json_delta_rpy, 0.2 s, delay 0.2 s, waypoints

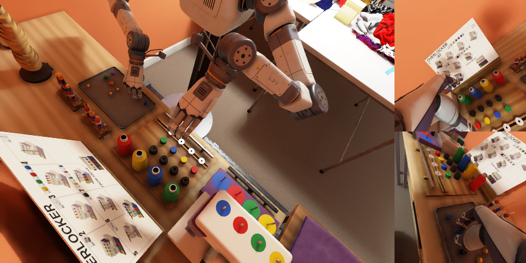R 406 -36 794, 0 0 -100, 77 64 0, 6, tips 15 36 124, 24 59 125, 6 56 125, -10 41 60, -21 41 54. L 500 290 1074, 0 0 -100, -100 0 0, 96, tips 15 12 123, 21 -106 124, 4 -106 125, -13 -107 122, -28 -104 102. Base. Camera 790 448 1550, -50 -19 -85, -65 73 22

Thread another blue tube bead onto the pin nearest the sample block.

{"right": {"position": {"x": 49.0, "y": -9.8, "z": 70.0}, "rotation": {"roll": -0.3, "pitch": -0.1, "yaw": 0.1}, "grip": 0.00, "thumb": {"thumb_x": 1.2, "thumb_y": 6.2, "thumb_z": -1.9}, "index": {"index_x": -1.0, "index_y": -2.9, "index_z": -0.4}, "middle": {"middle_x": -0.1, "middle_y": -2.3, "middle_z": -1.2}, "ring": {"ring_x": -0.1, "ring_y": 0.2, "ring_z": -0.3}, "little": {"little_x": 0.0, "little_y": 0.0, "little_z": -1.1}}, "left": {"position": {"x": -0.1, "y": -0.1, "z": -0.1}}, "base": {"forward": 0.3, "left": -0.2, "turn_left": 0.0}}
